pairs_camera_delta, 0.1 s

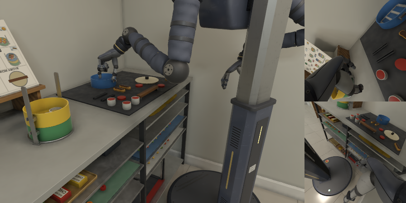R 456 -89 1187, 15 99 3, -97 14 19, 96, tips 15 -12 123, 21 106 124, 4 106 125, -13 107 122, -28 104 102. L -217 -118 1029, -13 99 10, 94 16 -31, 35, tips 15 -12 124, 15 -81 125, 6 -43 75, -10 -40 66, -21 -39 60. Base. Camera 1253, 0 -92 -39

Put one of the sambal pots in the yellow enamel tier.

R: position x=+0 y=+0 z=-1 thumb thumb_x=+0 thumb_y=+0 thumb_z=+0 index index_x=+0 index_y=+0 index_z=+0 middle middle_x=+0 middle_y=+0 middle_z=+0 ring ring_x=+0 ring_y=+0 ring_z=+0 little little_x=+0 little_y=+0 little_z=+0 | L: position x=+8 y=+31 z=+33 rotation rx=-1.9 ry=-1.1 rz=-1.2 thumb thumb_x=+0 thumb_y=+0 thumb_z=+0 index index_x=+0 index_y=+0 index_z=+0 middle middle_x=+0 middle_y=+0 middle_z=+0 ring ring_x=+0 ring_y=+0 ring_z=+0 little little_x=+0 little_y=+0 little_z=+0 | base forward=+0 left=+0 turn_left=+0.0
